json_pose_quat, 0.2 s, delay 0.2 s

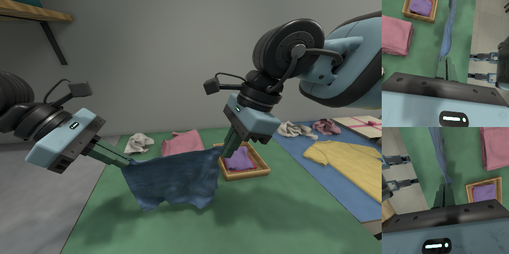R 430 -115 285, -1 25 -97, 100 0 -1, 2. L 424 121 284, 1 -65 -76, -100 -2 0, 2. Base. Head -6 34. Camera 223 -9 502, 82 -8 -56, -10 -100 0
{"right": {"position": [0.430, -0.115, 0.285], "rotation": [0.092, -0.701, -0.702, -0.086], "gripper": 0.002}, "left": {"position": [0.424, 0.121, 0.284], "rotation": [0.244, 0.669, -0.656, 0.249], "gripper": 0.002}, "base": [0.000, 0.000, 0.000], "head": [-0.098, 0.599]}

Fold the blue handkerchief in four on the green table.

{"right": {"position": [0.445, -0.115, 0.241], "rotation": [0.076, -0.701, -0.706, -0.061], "gripper": 0.000}, "left": {"position": [0.439, 0.123, 0.239], "rotation": [0.265, 0.662, -0.649, 0.265], "gripper": 0.000}}
